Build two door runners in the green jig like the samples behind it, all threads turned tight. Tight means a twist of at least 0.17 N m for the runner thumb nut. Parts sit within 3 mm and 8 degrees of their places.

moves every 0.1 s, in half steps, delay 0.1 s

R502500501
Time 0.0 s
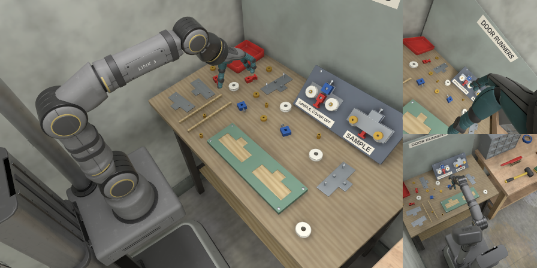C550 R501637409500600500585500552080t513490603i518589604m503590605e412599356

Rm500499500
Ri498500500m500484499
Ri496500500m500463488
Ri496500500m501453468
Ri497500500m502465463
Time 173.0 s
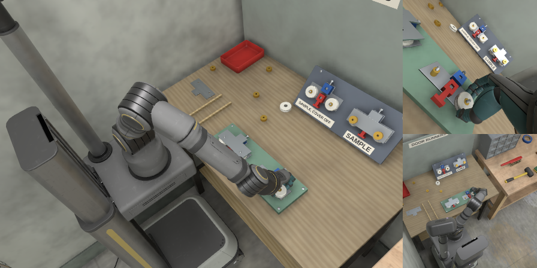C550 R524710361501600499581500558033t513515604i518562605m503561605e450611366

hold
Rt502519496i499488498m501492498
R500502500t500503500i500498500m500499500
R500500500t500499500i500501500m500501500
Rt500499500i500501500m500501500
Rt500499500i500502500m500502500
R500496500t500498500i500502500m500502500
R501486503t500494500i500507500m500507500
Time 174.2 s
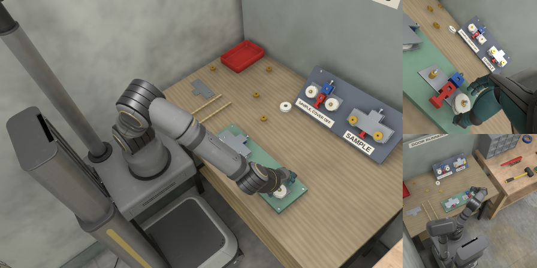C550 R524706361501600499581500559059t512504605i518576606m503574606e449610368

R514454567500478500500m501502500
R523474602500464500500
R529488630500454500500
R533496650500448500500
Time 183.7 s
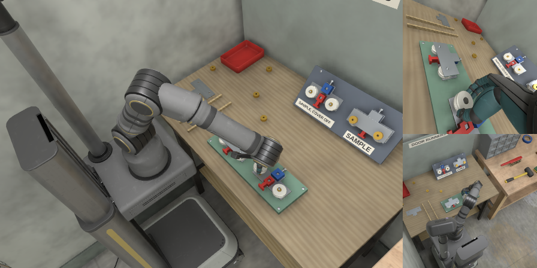C550 R513704379480598492539516591033t512516604i518563605m503561605e453610374

R500510500
R500510500
R500508500m501491498
R500506500
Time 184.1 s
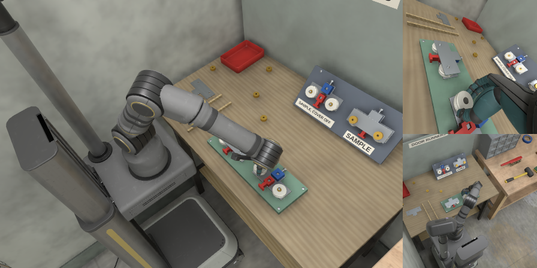C550 R513705379480598492539516591033t512516604i518563605m503561605e454610374

R498504499
R498504499
R498502499
R496502499501500498500
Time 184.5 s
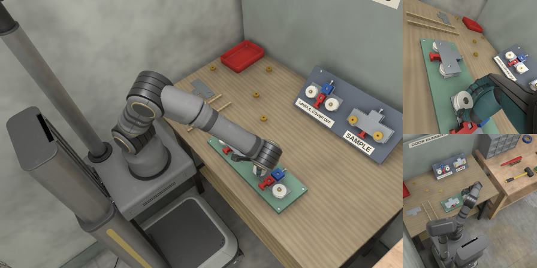C550 R513706378480598491539516591033t512516604i518563605m503561605e454610373

R496502499505500491500
R496502499510500484500
R496502499514500480500
R497504497515502478500
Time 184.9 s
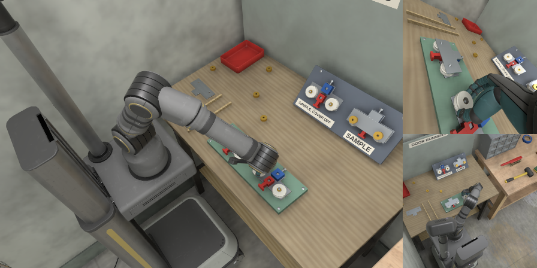C550 R512707378485599495540511591033t512516604i518563605m503561605e453610373

R497506497512500479500
R499510497510500484500
R500512500506500489500
R499512502
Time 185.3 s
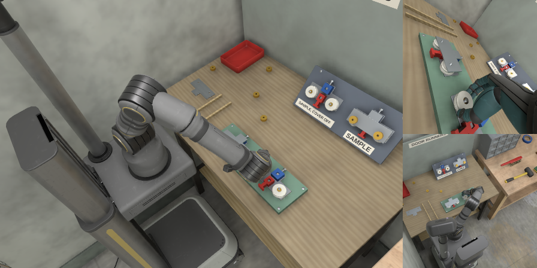C550 R512708378496600502540500592033t512516604i518563605m503561605e450610370

R500512500
R500510500
R502508501
hold
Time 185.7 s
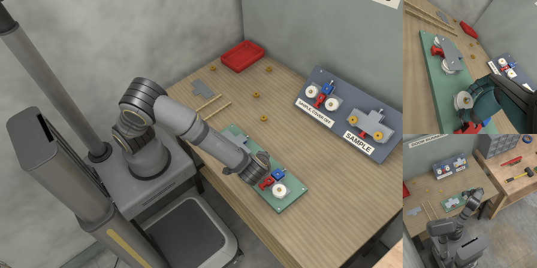C550 R512710378498600503540498591033t512516604i518563605m503561605e450610369

hold
Rt503527492i499481495
R502502501t501512498i499491498m500496499
R500500500t500499500i500501500m500501500
hold
R500498500t500499500i500502500m500502500
R501496503t500499500i500502500m500502500
R501486503t500497500i500504500m500504500
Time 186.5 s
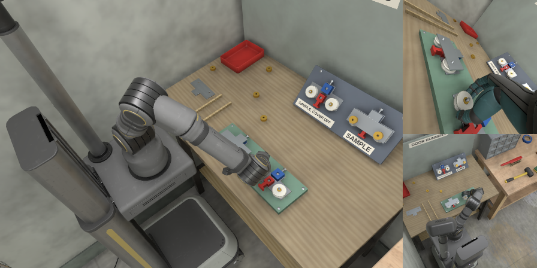C550 R512710378498600503541498591037t512514604i518565605m503563605e450610369

R501472503t501491500i500509500m500509500
R498450506500496500500t501487500i500513500m500513500
R495434515500490500500t501486500i500514500m500515500
R484438539500474500500t500491500i500508500
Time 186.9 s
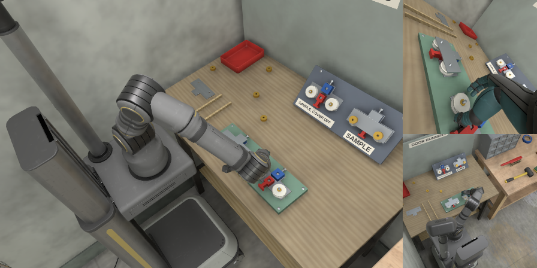C550 R512706378498600503540498592054t512506605i518574606m503572606e449609370

R471456568500456500500
R454476603500432500500
R443490626500416500500
R435496642500404500500
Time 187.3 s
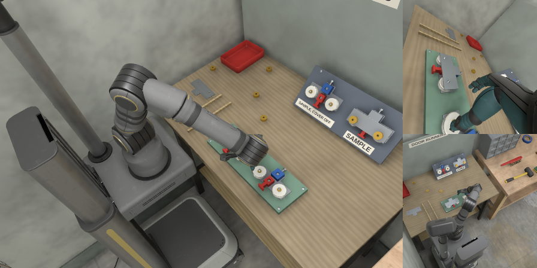C550 R508697387498600502520499598072t512497605i518582605m503582605e445605376

R431500647500400500500
R431500649500398500500
R431500649501398498500e530508530
R430500651501400498500
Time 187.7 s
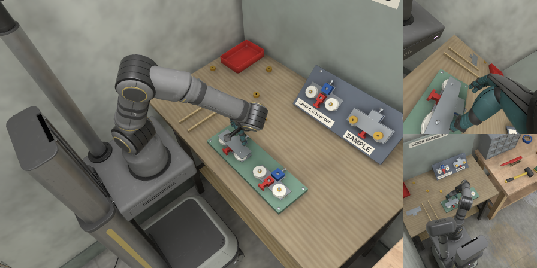C550 R497697411498600500465499594072t512497605i518582605m503582605e447605382

R431500649501400498500
R433498650502400501500
R433498650502398501500
R433500650502400501500
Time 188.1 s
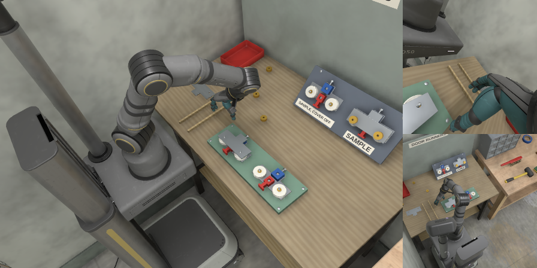C550 R485697436499600499419500558072t512497605i518582605m503582605e455607388

R431500649503400499500
R430500651503400499500
R431500649503400499500
R434508640503406499500
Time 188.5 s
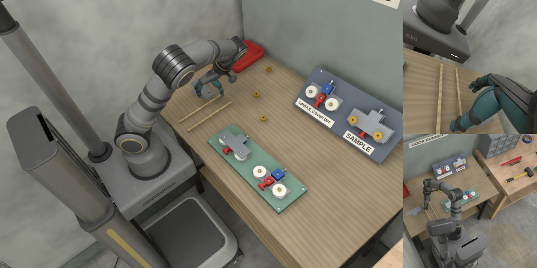C550 R474697461499600499400499504072t512497605i518582605m503582605e466616403

R440520625502416501500
R452544596502436501500
R468564565500456500500
R483566534501476498500
